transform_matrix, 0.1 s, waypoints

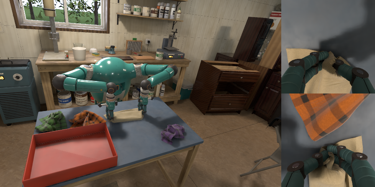R 470 -127 19, -1 -1 -100, -100 -1 1, 0, tips 0 -6 142, 12 6 144, -12 10 145. L 466 121 20, -1 0 -100, 100 0 -1, 0, tips 0 5 142, 12 -7 144, -12 -8 145. Base. Camera 1330 -352 689, -79 40 -46, 40 91 11
right matrix: 0.011 -1.000 -0.010 0.470 -1.000 -0.011 -0.010 -0.127 0.010 0.010 -1.000 0.019; gripper: 0.000; thumb: 0.000 -0.006 0.142; index: 0.012 0.006 0.144; middle: -0.012 0.010 0.145
left matrix: 0.000 1.000 -0.010 0.466 1.000 0.000 0.002 0.121 0.002 -0.010 -1.000 0.020; gripper: 0.000; thumb: 0.000 0.005 0.142; index: 0.012 -0.007 0.144; middle: -0.012 -0.008 0.145
base: 0.000 0.000 0.000

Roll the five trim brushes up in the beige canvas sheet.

right matrix: 0.010 -1.000 -0.009 0.470 -1.000 -0.010 -0.010 -0.127 0.010 0.009 -1.000 0.026; thumb: 0.000 0.009 0.134; index: 0.012 -0.004 0.139; middle: -0.012 -0.005 0.139
left matrix: -0.001 1.000 -0.007 0.467 1.000 0.001 0.003 0.120 0.003 -0.007 -1.000 0.026; thumb: 0.000 -0.010 0.134; index: 0.012 0.006 0.138; middle: -0.012 0.005 0.139
